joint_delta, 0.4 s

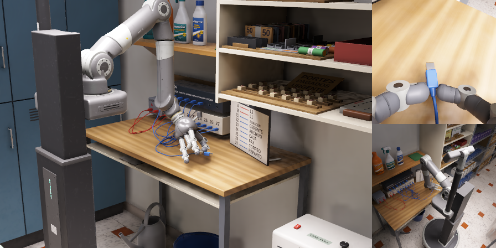R joints -6 54 -11 132 78 -45 103, 440 -224 847, 17 -69 -70, -92 -36 14, 8, tips 0 -18 158, 30 111 168, 0 13 160, -30 115 166. Torso joints 851. Camera -931 -1673 1544, 63 72 -27, 75 -66 0

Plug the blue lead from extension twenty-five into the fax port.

R466354505580463495412492t500509495i500492505m500486493r500494505
